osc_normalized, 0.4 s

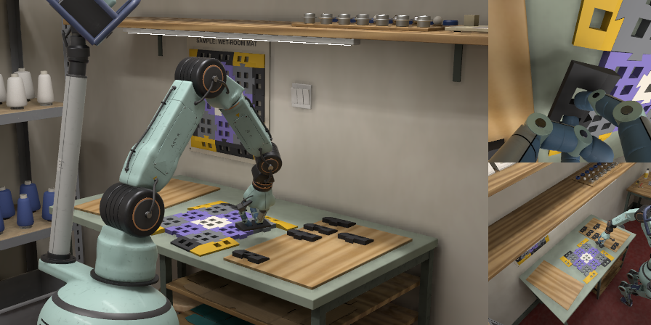R 477 67 61, 18 37 -91, 40 82 41, 24, tips 0 28 103, 11 7 147, -15 10 148. Base. Camera -1078 -1336 749, 71 66 -23, 68 -73 0

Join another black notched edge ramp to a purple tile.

[0.036, 0.160, -0.091, 0.003, 0.007, 0.430, 0.87, 0.000, 0.000, 0.000, 0.000, 0.000, 0.000, 0.000, 0.000, 0.000, 0.000, 0.000, 0.000]
